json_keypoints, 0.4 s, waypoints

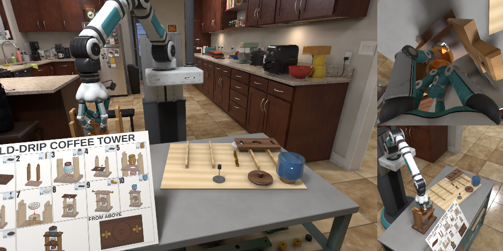R 611 -304 228, 2 -2 -100, 100 -1 2, 50, tips 0 -33 146, -19 7 93, 20 26 146, -20 27 147, 10 3 128. Base. Camera 1380 -133 502, -91 19 -37, 21 98 -2
{"arm": {"points": [609.3, -301.2, 347.7, 576.0, -303.3, 227.2, 646.3, -304.3, 228.3], "thumb": [0.0, -33.3, 145.6], "index": [-19.5, 6.8, 93.1], "middle": [20.0, 26.0, 146.3], "ring": [-19.8, 26.9, 146.8], "little": [10.2, 3.3, 128.4]}, "base": [0.0, 0.0, 0.000]}

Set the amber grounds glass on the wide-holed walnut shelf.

{"arm": {"points": [607.2, -299.4, 336.9, 581.4, -301.5, 216.5, 636.8, -302.3, 217.4], "thumb": [0.0, -22.8, 141.7], "index": [-19.9, 6.5, 93.5], "middle": [13.4, 19.8, 143.0], "ring": [-12.1, 17.5, 142.2], "little": [10.1, 3.3, 128.6]}}
